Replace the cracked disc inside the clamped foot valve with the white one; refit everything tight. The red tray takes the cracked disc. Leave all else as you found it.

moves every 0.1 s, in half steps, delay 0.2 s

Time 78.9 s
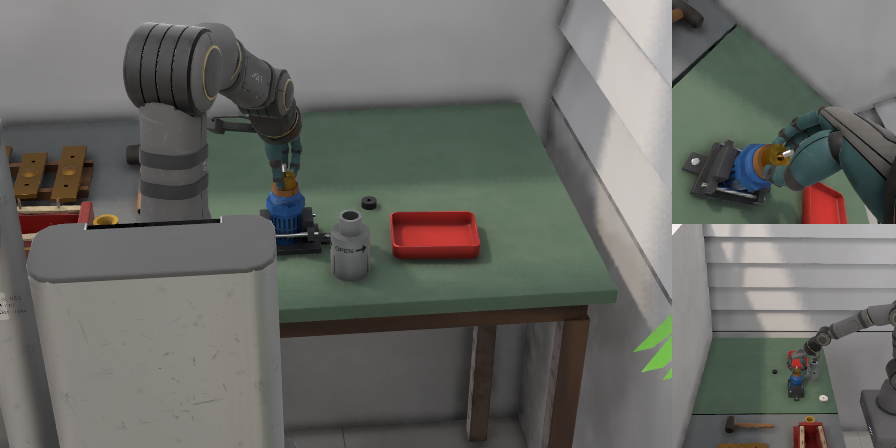C532 R480705608500600500527500596021t513522604i520556605m505557605e458620516

R500420503500490500500t501516495
R492418512500488500500
R479432528500486500500
R458472550500484500500
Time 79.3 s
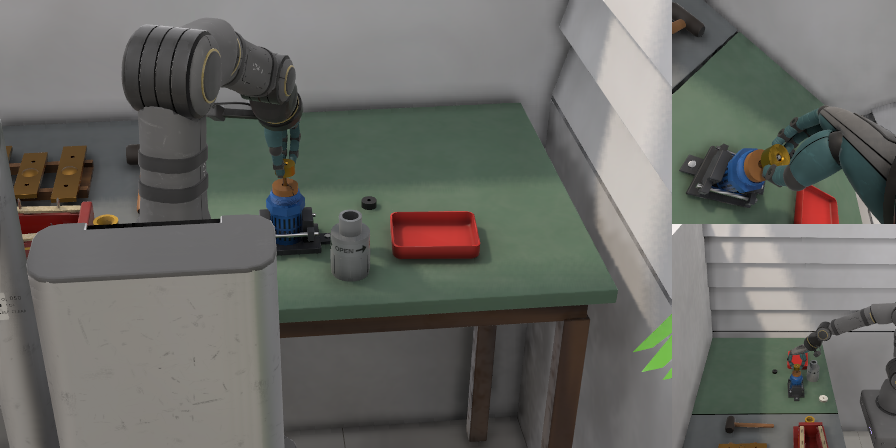C532 R480695608500600500522500597021t513522604i520555605m505557605e458619512

R441522573500484500500
R428570588500484500500
R425602594500484500500
R428624591500484500500
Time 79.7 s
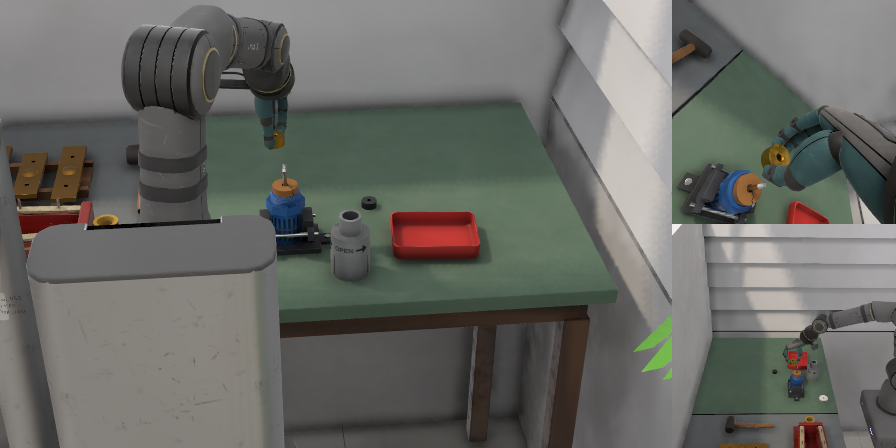C532 R472694618500600500514500599021t513522604i520555605m505557605e457621519

R431636583500486500500
R441640570501486502500
R454634554501488502500
R471612534
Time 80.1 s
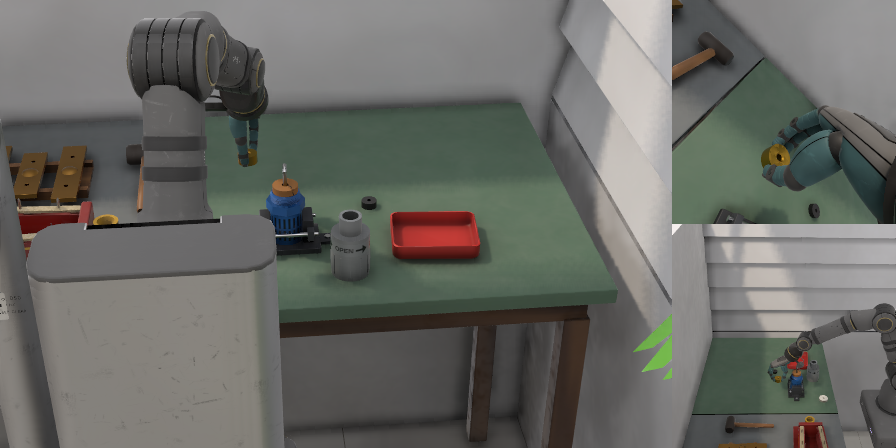C532 R462711630501600499506501600021t513522604i520555605m505557605e455628538

R487582519
R495548507
R501524502
hold
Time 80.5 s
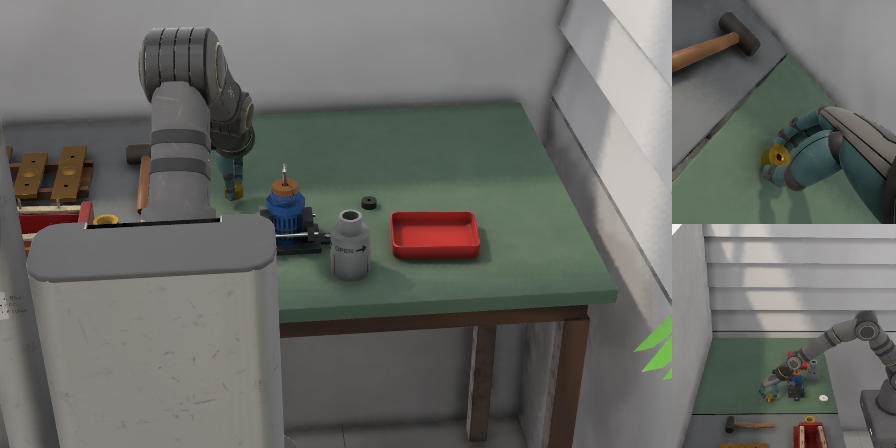C532 R457729636500600499502501600021t513522604i520555605m505557605e456635548

hold
R500500500
hold
Rt500512497i499494498m500494498
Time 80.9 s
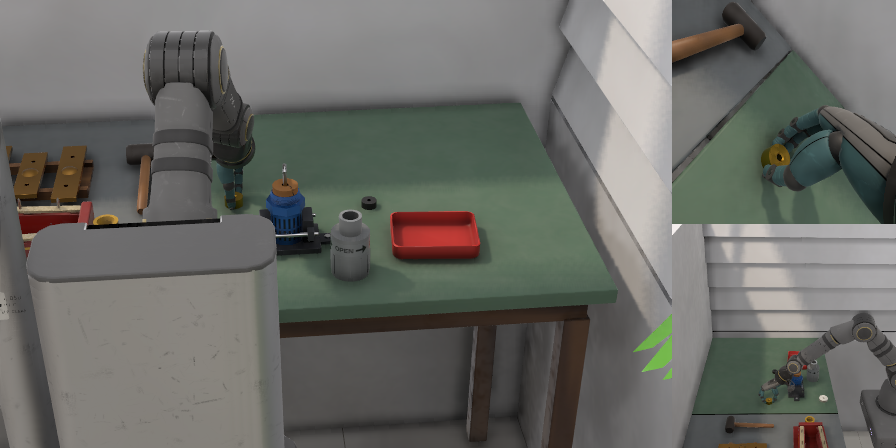C532 R458730636500600500502500600021t513522604i520555605m505557605e456635548

Rt500504499i500498499m500498499
R500500500500502500500t500499500i500501500m500501500
R500500500500504500500t500499500i500501500m500501500
R500496500500506500500t500499500i500502500m500502500
R502476499500510500500t500498500i500503500m500502500
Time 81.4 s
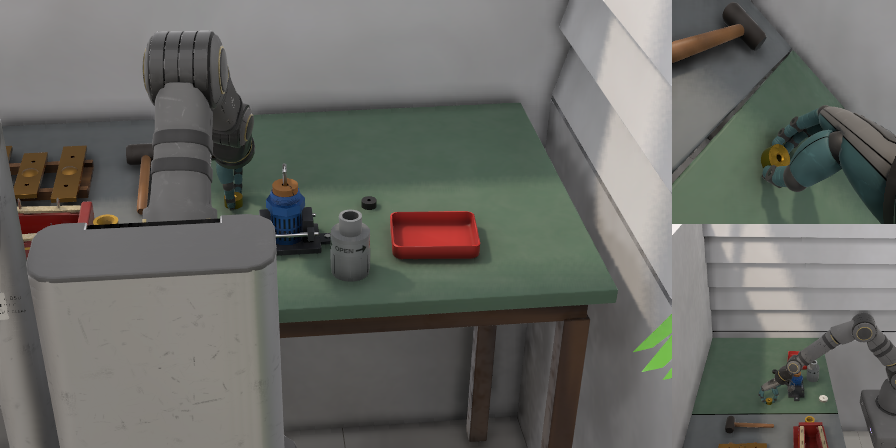C532 R457730636500600500503500600025t513520604i520556605m506558605e456635548

R506450495500510500500t500495500i500507500m500506500
R522414474500514500500t500489500i500512500m500511500
R543390449500516500500t500485500i500515500m500515500
R564376424500518500500i500512500
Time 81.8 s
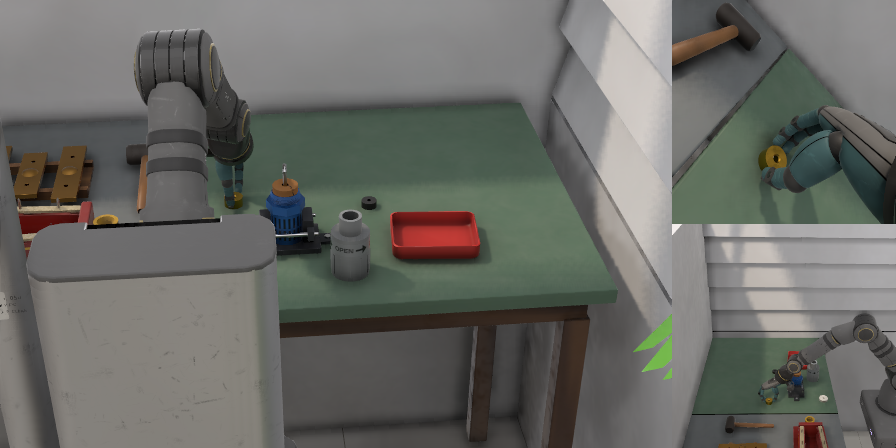C532 R458725635500600500508500600036t513515604i521564605m506564605e453633545

R578376406500518500500
R588382396500518500500
R588394393499518498500
R578420406497518500500t500499500
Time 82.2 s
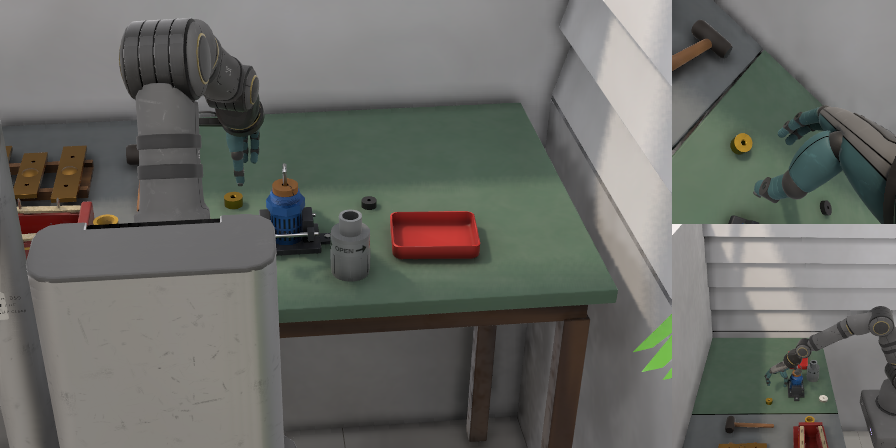C532 R469705622500600501518499598059t513504604i521575605m506575605e454623527

R561446426497514500500
R538472455497510500500
hold
hold
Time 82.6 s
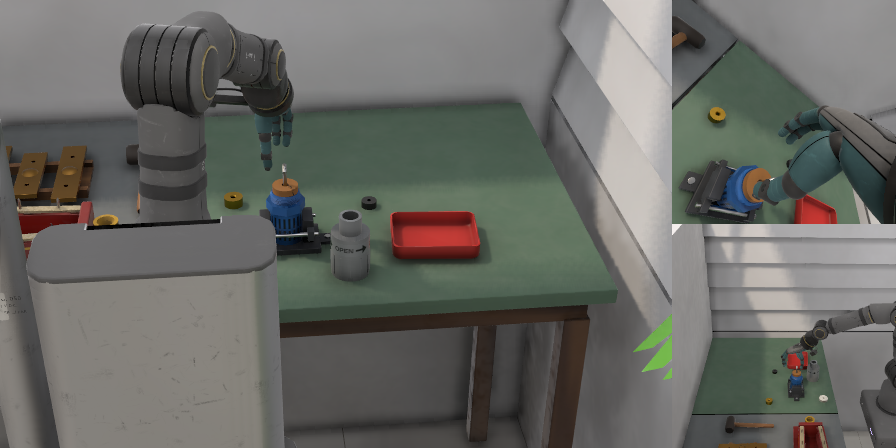C532 R479695610500600500525500597060t512503604i521575605m506575605e458620512

hold
hold
R501516502t500504500i499496500m500497500
R501534502t500506500i499494500m500495500
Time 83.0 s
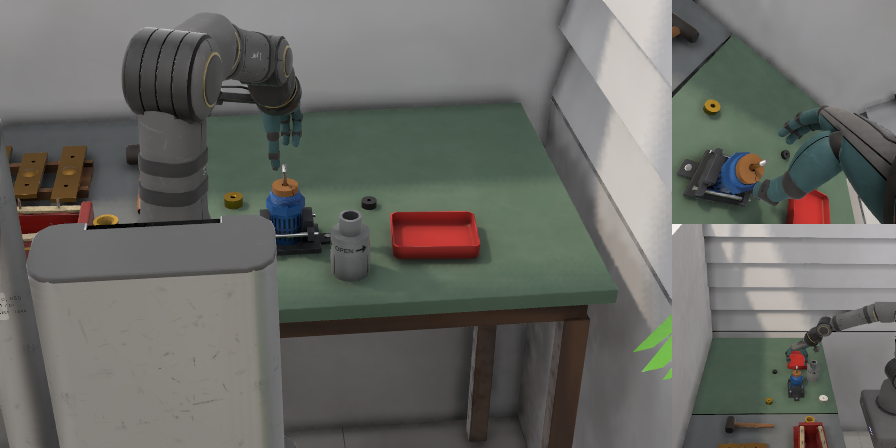C532 R480694608500600500527500596060t512503604i521575605m506575605e458619511

R501558502t500506500m500495500
R501570502t500505500i500495500m500495500
R501566502t500501500i500499500m500499500
R503552500t500506500i500497500m500497500
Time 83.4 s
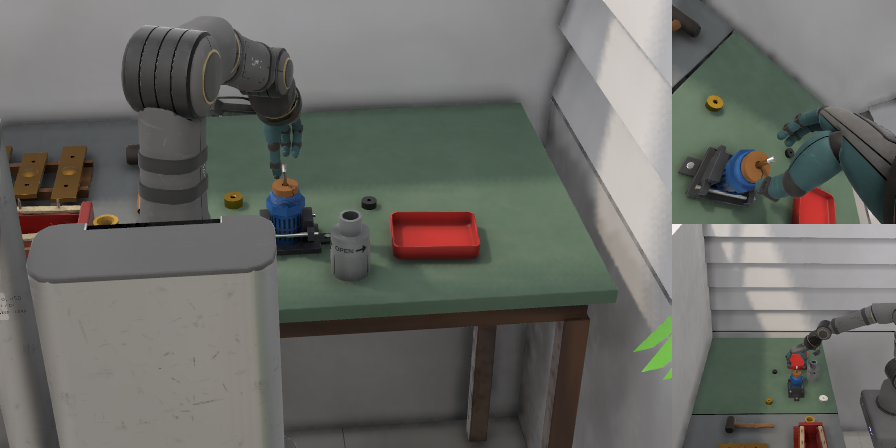C532 R480703608500600499527501596047t513509604i520569605m506570605e458620514

Rt500502500i500498500
Rt500505500i500497500
R500504500t501511499i500494500m500494499
Rt500499500i501500500m500499500
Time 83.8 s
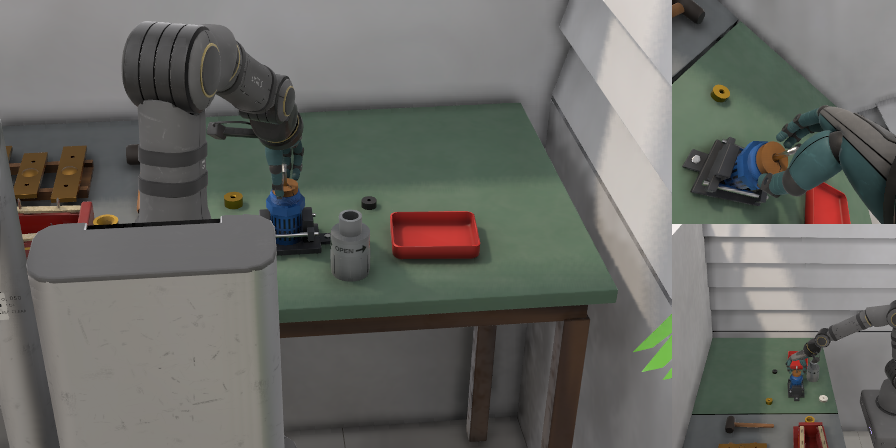C532 R480708608500600500527500596042t513512604i520567605m506568605e457620518

Rt500497500i500502500
Rt500494500i500503500
Rt500497500
Rt500503500i500497500m500497500
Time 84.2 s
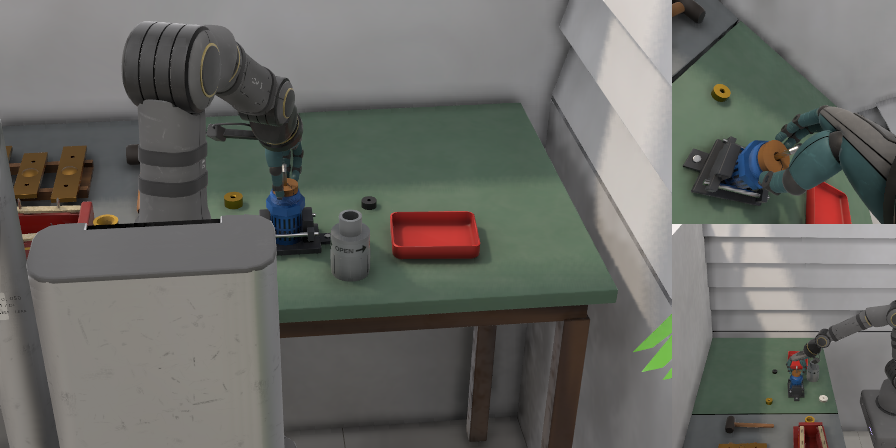C532 R480708608500600500527500596041t513513604i520566605m506566605e457620518

Rt500505500i500495500m500495500
Rt500505500
Rt500504500i500495500m500495500
Rt500504500i500495500m500495500
Rt499500500i500499500m500499500
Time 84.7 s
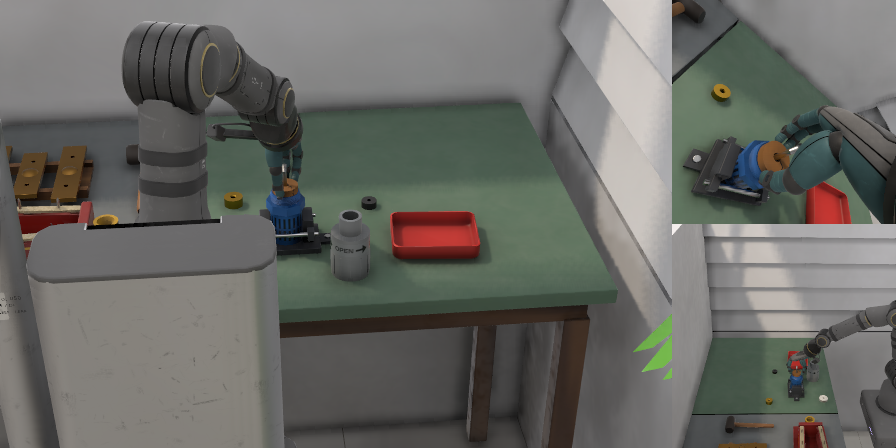C532 R480708608500600500527500596033t513516604i520562605m506561605e457620518

Rt500507499i500497499m500497499
Rt501515497i499494499m500494498
R501496502t502519495i499491498m499492497
R500476503501504502500m499492497
